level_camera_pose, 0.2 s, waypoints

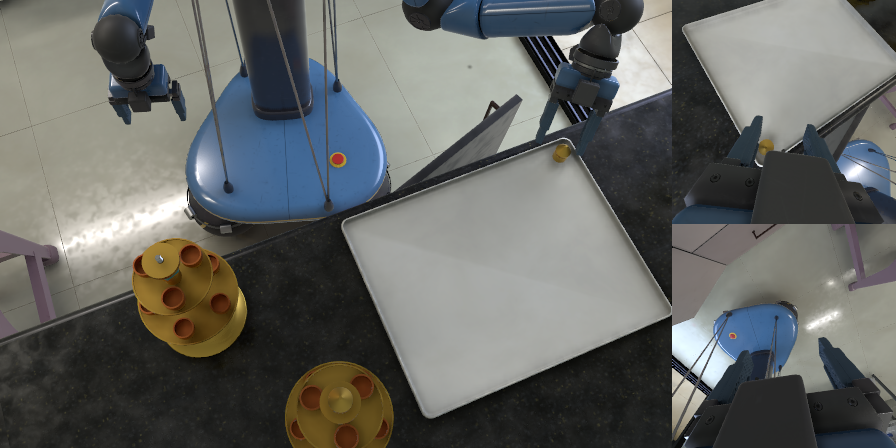R -343 1062 646, 0 100 0, -100 0 -8, 94. L 387 972 538, -22 76 -61, -94 0 33, 59. Base. Camera 1062, 0 93 37, 100 0 0
R414766411500600500400500492094 L597743384478576439406500533059 B500500500

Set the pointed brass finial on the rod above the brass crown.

L602746387479577439406500533059
